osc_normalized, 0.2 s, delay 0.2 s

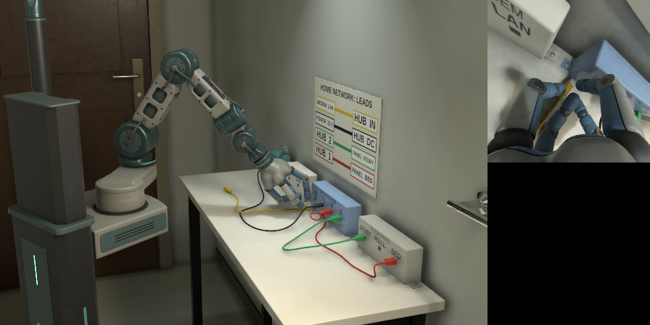R 499 -314 34, 46 -44 -78, -70 -72 0, 21, tips 0 -20 157, 30 0 157, 0 20 157, 12 0 137. Base. Camera -939 -1351 666, 72 63 -28, 66 -75 0

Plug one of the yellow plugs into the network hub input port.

[0.007, -0.008, -0.040, 0.000, 0.000, 0.000, 0.73, 0.000, 0.000, 0.000, 0.000, 0.000, 0.000, 0.000, 0.000, 0.000, 0.000, 0.000, 0.000, 0.000, 0.000, 0.000]
